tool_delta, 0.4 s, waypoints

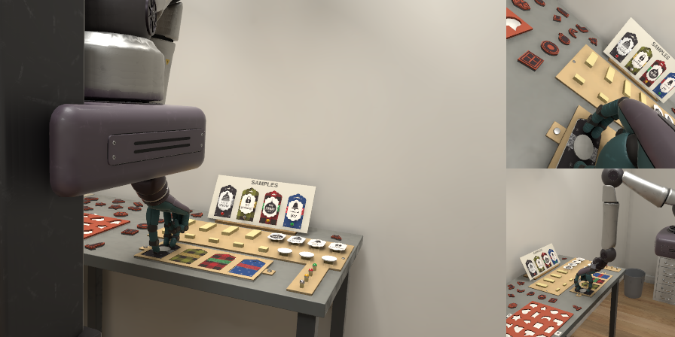R -185 333 1007, 1 100 3, 37 -3 93, 39, tips 15 19 124, 24 74 126, 7 74 125, -10 40 66, -21 39 59. Base. Camera 348, 1 15 99, 100 -6 0

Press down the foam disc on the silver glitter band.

R501527493496500500499t500500501i500500500m500500500r500500500l500500500 B500500500
